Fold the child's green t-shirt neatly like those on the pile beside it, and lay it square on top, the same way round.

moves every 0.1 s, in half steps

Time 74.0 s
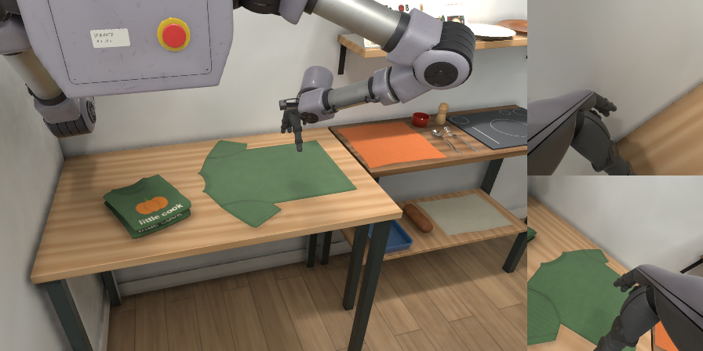C533 R522630502500600500474500597096t515488623i526605624m505606625r484606622l460602603e579548424 L355630554500600500525500403096t515512623i526395624m505394625r484394622l460398603e390592457

hold
R493500504500498500500t500503501i500497501m500496500r500496500l501497501 L503500498500502500500t500497501i500503501m500504500r500504500l501503501
R480500509500492500500t500507501i499493501m500493500r501493500l501495503 L508500493500506500500t500493501i499507501m500507500r501507500l501505503
R461500513500488500500t500510501i499490501m500490500r501490500l502493503 L511500487500510500500t500490501i499510501m500510500r501510500l502507503
R452500516500484500500t500511500i499490500m500489500r501490500l501494503 L513500483500512500500t500489500i499510500m500511500r501510500l501506503
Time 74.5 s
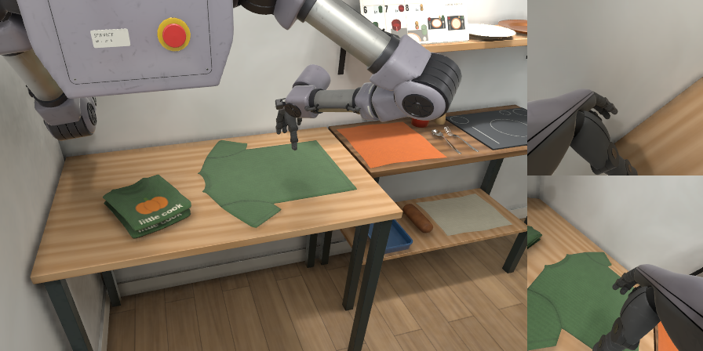C533 R517630504500600500469500595086t515496624i525596626m505598625r485597622l462596606e572560417 L357630553500600500521500402085t515503624i525404626m505402625r485402622l462404606e391593456

R440498521500480500500t500511500i499490500m500489500r501489500l501495502 L518498483500514500500t500490500i499510500m500511500r501511500l501505502
R436498525500476500500t500511500i499490500m500489500r501489500l501494502 L520500482500516500500t500489500i499510500m500511500r501511500l501505502
R428498528500474500500t500511500i499489500m500489500r501489500l502492502 L523500480500520500500t500489500i499511500m500511500r501511500l502507502
R425500530500474500500t500506500i499491500m500494500r500495500l502491502 L524498477500520500500t500494500i499509500m500506500r500505500l502509502
R420500530500472500500t500504500i500497500m500495500r500495500l502492501 L527500475499520498500t500496500i500504500m500505500r500505500l502508501
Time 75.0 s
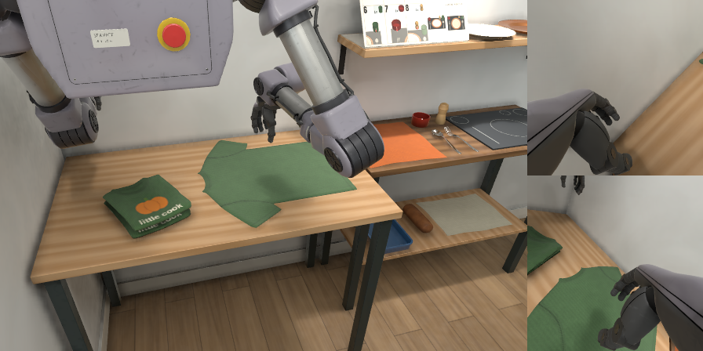C533 R499630511500600500449500586056t515511624i524581626m505583625r486583622l464585609e542589414 L362630547499600500505500400056t515490624i524419626m505417625r486417622l464415609e393596451

R417500532500470500500t499500500m500499500r500496500l501494500 L527498475499522498500t500496500i500503500m500504500r500504500l501506500
R420498530500472500500t500508500i500497500m500497500 L524500474499522498500t500493500i500503500m500502500l501504500
R419498531500472500500t500501500i500498500r500499500l500500499 L524500474500522500500t499500500i500501500m500501500r500501500l500501500
R425498530499472498500t500501500i500499500m500499500l500499500 L524500477500520500500t500501500i500501500r500501500l500501500
R428498528500474500500t500499500i500500499m500499500 L525498479500518500500t500501500i500499500m500501500
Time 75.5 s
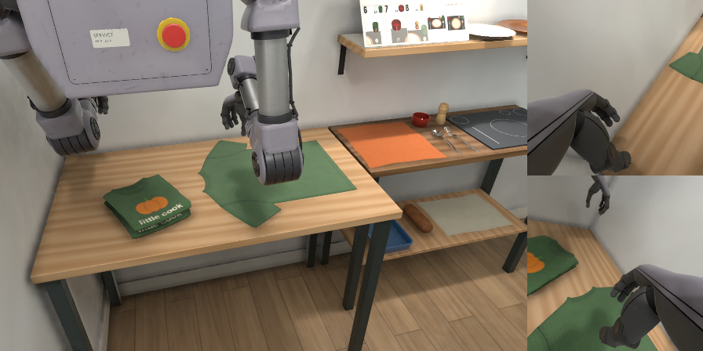C533 R480630518500600500431500572051t515514624i523579626m505580625r486580622l465580609e507603426 L368630541500600500488500401051t515487624i523421626m505420625r486420622l465419609e395598446

R436498525500478500500l500499501 L521498481499516498500
R441500522500480500500 L519500480499516498500
R451500519500484500500 L514500485500514500500
R459500517500486500500i500500501 L514500488500510500500
R474500511500490500500 L509500492499506498500
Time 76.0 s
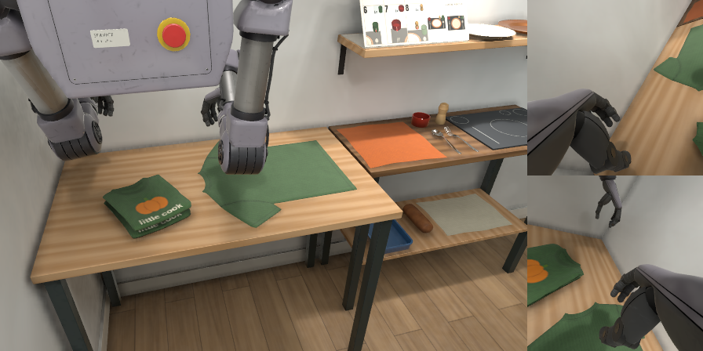C533 R465629524500600500419500558051t515514624i523580625m505580625r486580622l465580610e488604435 L373629537500600500475500403051t515486624i523421626m505421625r486421622l465420609e397599443

R489500504 L504500495
L502500499500502500500
hold
hold
hold
B501498500
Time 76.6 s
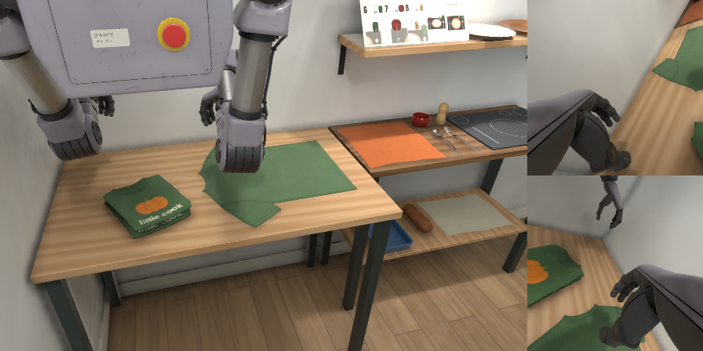C533 R464629524500600500418500558051t515514624i523579626m505580625r486580622l465580610e487604436 L373629537500600500473500404051t515486624i523421626m505421625r486421622l465420609e397599443

B502491500
B504481500
B506471500
B509463500
L501500502 B511455500
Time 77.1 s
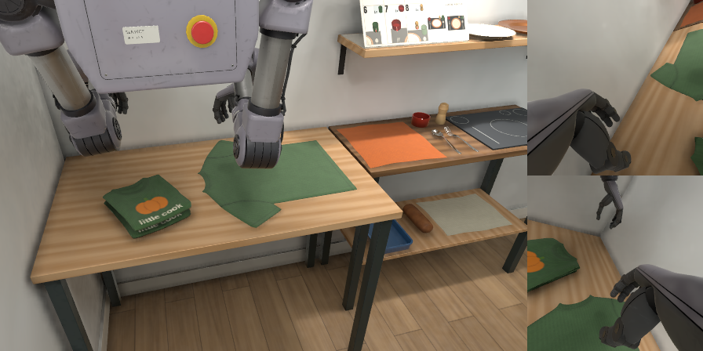C533 R476629530500600500418500558051t515514624i523579626m505580625r486580622l465580610e497604441 L385629543500600500473500404051t515486624i523421626m505421625r486421622l465420609e407599448

B513448500
B514441500
B514437500
B516433500
B516431500
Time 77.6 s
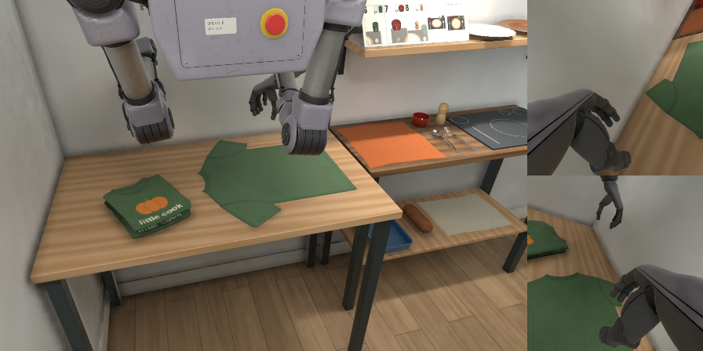C533 R505630546500600500418500558051t515514624i523579626m505580625r486580622l465580610e524604456 L414629558500600500473500404051t515486624i523421626m505421625r486421622l465420609e434599463

B517428500
B516429500
B517430500
B516435500
B515438500
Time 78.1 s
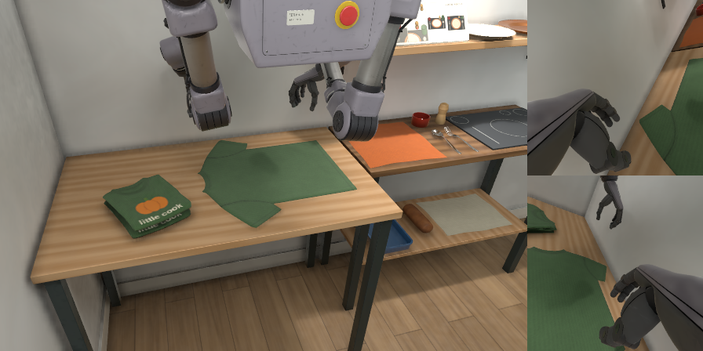C533 R535629562500600500418500558051t515514624i523579626m505580625r486580622l465580610e557604473 L443629574500600500473500404051t515486624i523421626m505421625r486421622l465420609e467599480

B513443500
B512449500
B510456500
B509464500
B506472500
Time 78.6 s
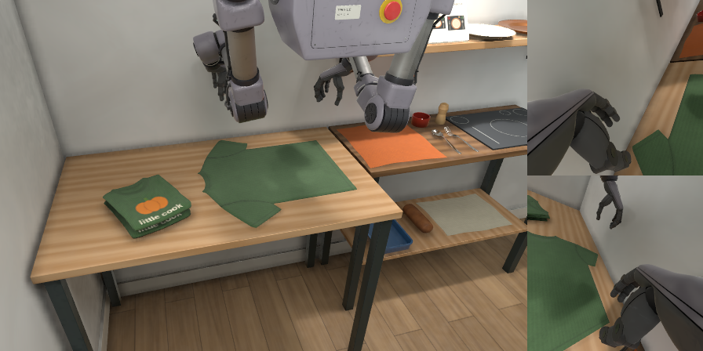C533 R559629575500600500418500558051t515514624i523579626m505580625r486580622l465580610e580604485 L468629587500600500473500404051t515486624i523421626m505421625r486421622l465420609e490599492

B504481500
hold
hold
hold
hold
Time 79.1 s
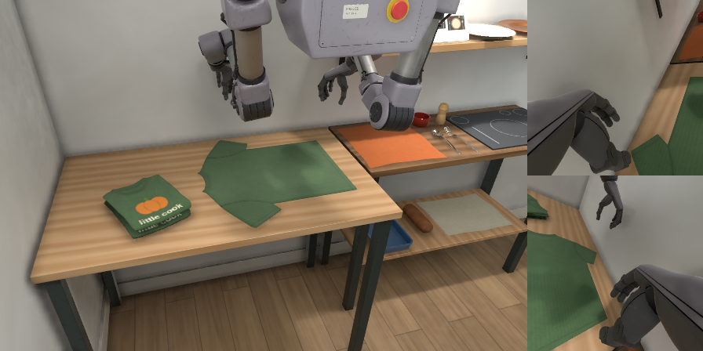C533 R561629576500600500418500558051t515514624i523579626m505580625r486580622l465580610e584604488 L470629588500600500473500404051t515486624i523421626m505421625r486421622l465420609e494599495

hold
hold
R497508506500504500500t500501500i500498500m500499500r500499500l500501500 L499510503500498500500t500499500i500501500m500501500r500501500l500501500
R494518513500508500500t500505500i500495500m500495500r500495500l500498500 L497520506500496500500t500495500i500505500m500505500r500505500l501504500
R490526519500512500500i499495500m500495500l501494500 L495528507500494500500l501505500
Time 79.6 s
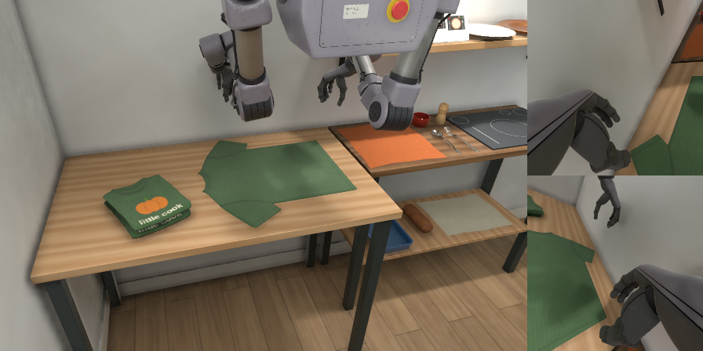C533 R561632578500600500421500561045t515516624i523576626m505577625r487577622l465579610e583604488 L470632589500600500475500403045t515484624i523423626m505423625r487423622l466423609e494599495

R489530520500516500500t500505500i499494500m500495500r500495500l502492499 L493532508500494500500t500495500i499506500m500505500r500505500l501505500
R489530520500516500500t500504500i500495500m500495500r500495500l501498499 L494540510500494500500t500496500i499506500m500505500r500505500l501505500
R494520513t500504500m500496500r500495500l500498500 L494542510500492500500t500496500
Rt500501500m500499500l500498500 L497528506t500499500i500502500m500501500
R500500500502500499500t500505499i500497499m500499499 Lt500495499i500503499m500502499
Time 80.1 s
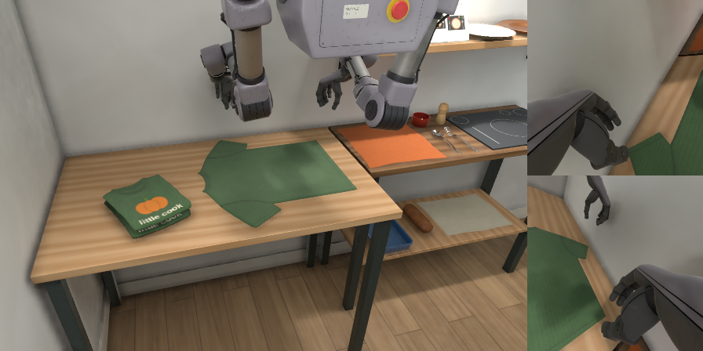C533 R559637581500600499426500567035t515521624i523571626m505571625r487571622l467572609e581603489 L469640591500600500480500402034t515479624i523430626m505429625r487429622l467428609e493599495

Rt500501500i500500499m500499500l500499500 Lt500499500i500500499m500501500
Rt500502500i500499500m500499500 Lt500499500i500501500
R501502502t500504499i500498500m500499500 L500502500i500498500
R500508507498504501500t500501500i500501500 L499508503500498500500
R498518513498506504500t500499500l500499500 L498518504500496500500i500499500
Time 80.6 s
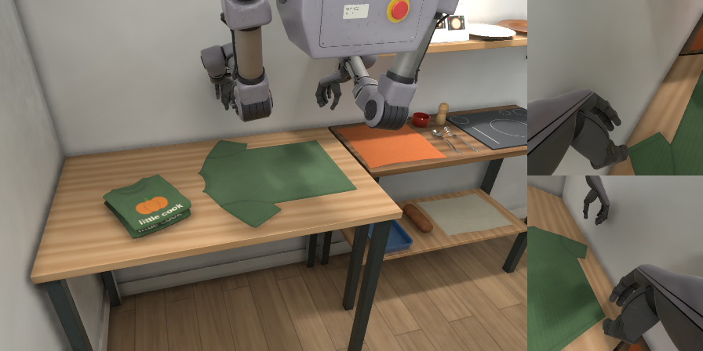C533 R559638582499600499427500568030t515525624i522569625m505570625r487570622l467572609e581603489 L469641591500600500481500402032t515477624i523430625m505430625r487429622l467428609e493599495

R495526519498508504500 L497524506500496500500
R494530522498508504500 L497530506500494500500
R491536524496510505500 L495536507500492500500
R492542526494512506500 L495542507500492500500
R492548526494514506500 L497546506502492499500
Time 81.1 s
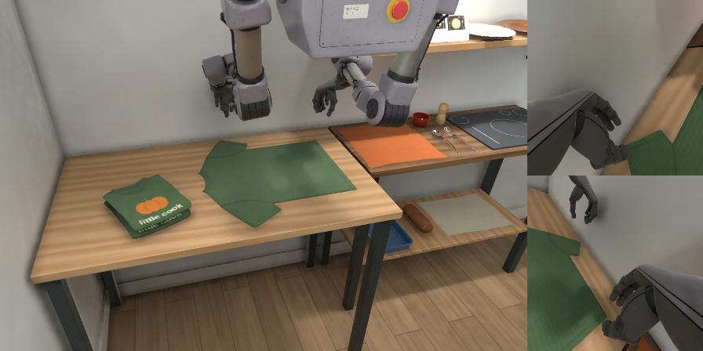C533 R557647588495600495433500575032t515523624i523571625m505570625r487570622l467571609e583604493 L468650593500600500487500401033t515477624i523429625m505430625r487429622l467428609e493599495

R491550528495516507500 L497548506502492499500
R492552526495516507500 L497550506499490498500
R491554524497516506500 L497552506499490498500
R491556521498516504500 L497552506502492499500
R491558517499516503500 L497552502503494501500
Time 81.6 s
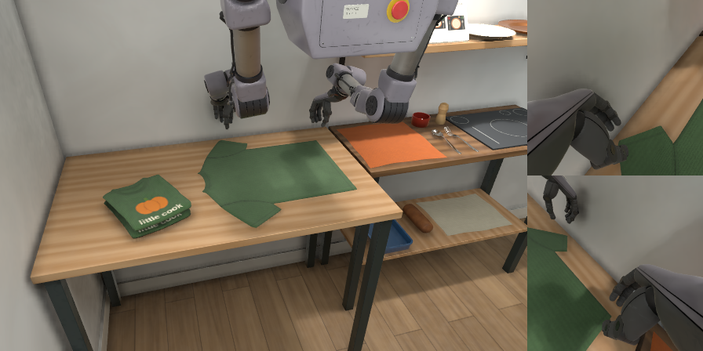C533 R554661594489599492445500583032t515523624i523571625m505570625r487570622l467571609e584603499 L467664595502600500495500400033t515477624i523429625m505430625r487429622l467428609e491598497

R493558516502516499500 L498552501
R492556514503516498500 L498550501500496500500
R493554511503514498500 L498548501500496500500
R494550510503512498500 L498542501503496501500
R496544509503512498500 L500538500
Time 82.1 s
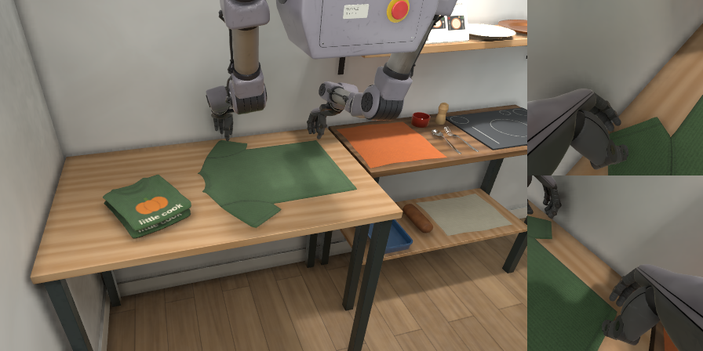C533 R553674597489599495455499589032t515523624i523571625m505570625r487570622l467571609e581603502 L467675595502600501498501400033t515477624i523429625m505430625r487429622l467428609e489597501

R495540507502512499500 L500534500503498501500
R496534505502510499500 L500528500500496500500
R497526502502506499500 L500524500
R499516498502504499500 L500514500
hold
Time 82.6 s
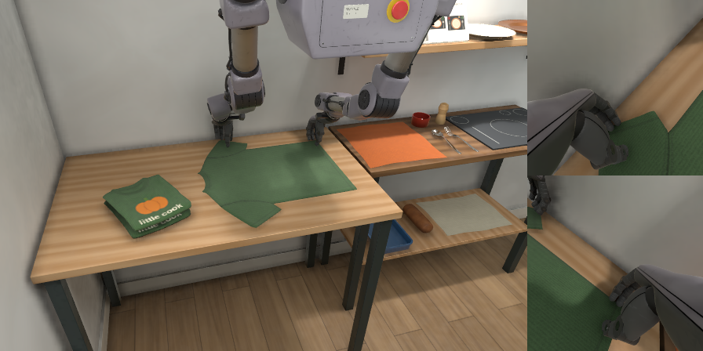C533 R552682598490599498462498592032t515523624i523571625m505570625r487570622l467571609e580602505 L466682595502600502500502400033t515477624i523429625m505430625r487429622l467428609e488595504

hold
hold
R501502502 L500502500
R501504502 L501504502
R501506502 L501508502
R498508501 L500508500
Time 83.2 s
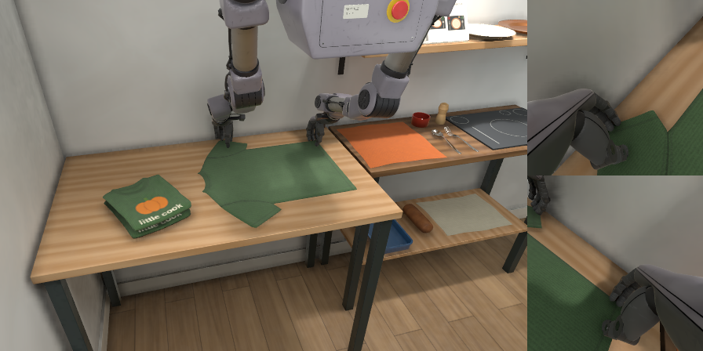C533 R552683598490599498462498592032t515523624i523571625m505570625r487570622l467571609e580602505 L467683595502600501500501400033t515477624i523429625m505430625r487429622l467428609e488594505

R500508500 L500508500
R499508498t500503500i500499500r500497500l501497500 L498508501
R499508498t501507499i500497500m500499500r500495500l501495500 L500508500
R499510498t500508499 L501510497t500499500m500499500
Rm500499500
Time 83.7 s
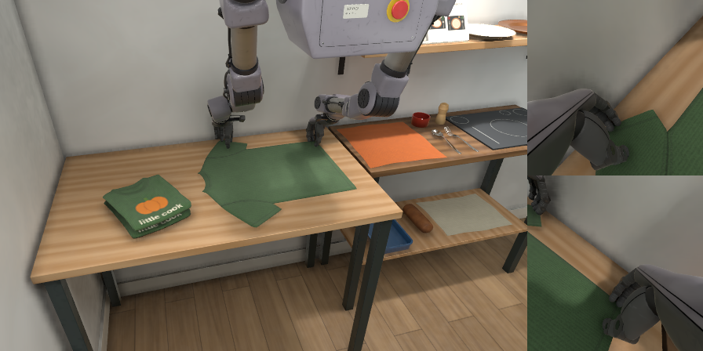C533 R552684599490599498462498592027t516527624i522568625m505568624r488566622l468567609e579602506 L466684596501600502500502400033t515478624i523430625m505431625r487429622l467428609e487594506

Rt500503500r500498500l500498500 Lt499498500
Rt499500500m500500501r500498500 Lt499497500
Rl500498500
Rt500499500 Lt500496500m500498501
Rt500502500i500499500m500500501r500499500 Lt500497500i500501500m500501500r500502500l500502500
R502508492t501512498i500494499m500497500 L500506493t500494500i500504500m500504500r500505500l501505500
R504506491t502522493i499488497m500494499 L501504490
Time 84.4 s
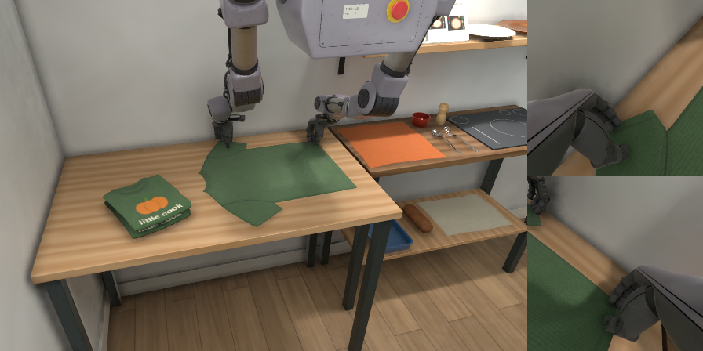C533 R552684599490599498462498592016t516534623i522564625m505566624r488563622l468564609e579602506 L466684596501600501500501400028t515476625i522432625m505432625r487432622l467431609e487594506

R503506489t502526490i499486496m500492498r500499500l500499500 L502504487i500504500m500504500r500505500l501505500
R504504491t502520491i499488496m500493498r500497500l501497500 L502506487t500495500i500504500m500504500r500505500l501505500
R502504492t501513495m500494499r500496500l501496500 L501504490t500496500i500504500m500504500r500505500l501505500
R503504494i499490497 L501504490t500496500i500504500m500504500r500505500l501505500
R503504494t501513494i499489496m500494499r500497500l501498500 L501506490t500496500i500504500m500504500r500505500l501505500
